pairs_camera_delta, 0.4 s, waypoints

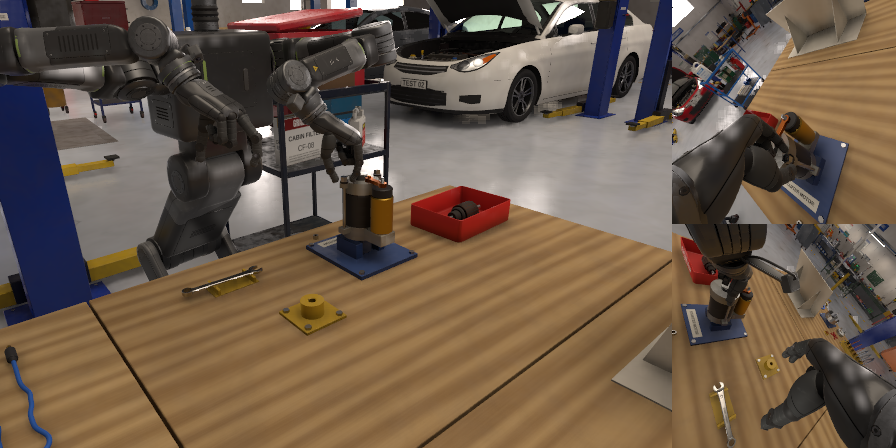R -194 -121 894, 2 92 39, 97 8 -22, 92, tips 15 -7 124, 24 100 125, 6 100 125, -10 40 66, -22 39 59. L 17 -101 1055, 4 92 38, -100 4 1, 11, tips 16 -29 124, 15 -65 125, 7 -44 74, -10 -40 66, -22 -39 59. Base. Camera 1312, -2 -92 -39

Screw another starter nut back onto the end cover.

R: position x=+0 y=-1 z=+0 rotation rx=-0.2 ry=-0.3 rz=-0.2 thumb thumb_x=+0 thumb_y=+0 thumb_z=+0 index index_x=+0 index_y=+0 index_z=+0 middle middle_x=+0 middle_y=+0 middle_z=+0 ring ring_x=+0 ring_y=+0 ring_z=+0 little little_x=+0 little_y=+0 little_z=+0 | L: position x=+0 y=-1 z=+0 rotation rx=-0.4 ry=-47.1 rz=-19.9 grip=-6 thumb thumb_x=-1 thumb_y=-3 thumb_z=+0 index index_x=+0 index_y=+5 index_z=+0 middle middle_x=+0 middle_y=+0 middle_z=-1 ring ring_x=+0 ring_y=+0 ring_z=+0 little little_x=+0 little_y=+0 little_z=-1 | base forward=+0 left=+0 turn_left=+0.0
